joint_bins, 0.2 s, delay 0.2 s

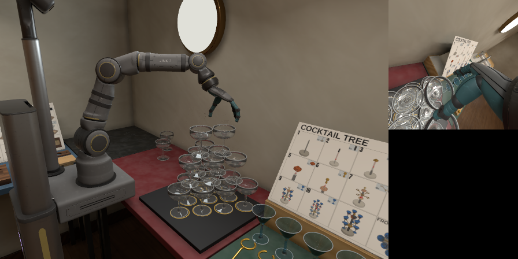R joints -7 14 -47 81 -9 57 34, 447 -296 1192, 0 0 -100, 39 -92 0, 81, tips 13 -14 101, 18 90 104, 4 93 104. Torso joints 581. Base. Camera -242 -945 1447, 61 73 -31, 77 -64 2

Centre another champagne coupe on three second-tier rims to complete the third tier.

107 108 139 147 105 127 143 255 128 128 128 128 128 128 128 128 128 128 128 128 128
